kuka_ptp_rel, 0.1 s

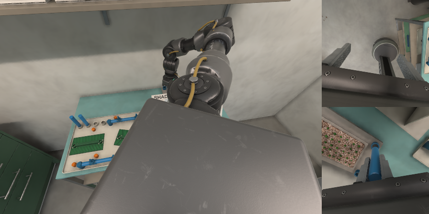R joints 77 98 -108 92 -60 1 -81, 241 -694 146, 0 0 -100, 25 97 0, 21. L joints 126 38 -126 101 -73 25 148, 529 332 391, 0 0 -100, 0 -100 0, 110. Torso joints 926. Base. Head -70 51. Camera 76 -72 756, 22 -59 -78, -94 -34 0

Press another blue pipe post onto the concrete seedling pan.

R: PTP_REL {A1 0.01, A2 0.01, A3 0.02, A4 0.05, A5 -0.03, A6 -0.03, A7 0.03}
R: GRIP(0.0)
